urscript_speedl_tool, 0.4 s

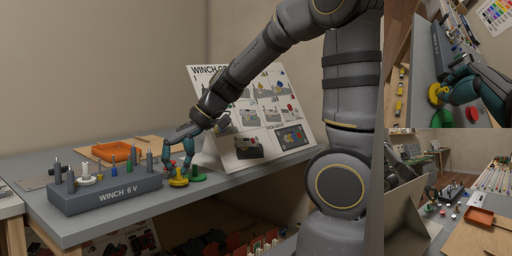R -32 252 748, 0 100 1, -100 0 2, 7, tips 13 30 104, 20 50 105, 6 49 105. Base. Camera 290, 0 20 98, 100 1 0

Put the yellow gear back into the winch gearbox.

speedl(in_tool([0.016, 0.043, -0.163, 0.00, 0.01, 0.37]), a=5)
rq_move(255)
set_thumb([0.000, 0.000, 0.000])
set_index([0.000, 0.000, 0.000])
set_middle([0.000, 0.000, 0.000])
set_base([0.000, 0.000, 0.000])
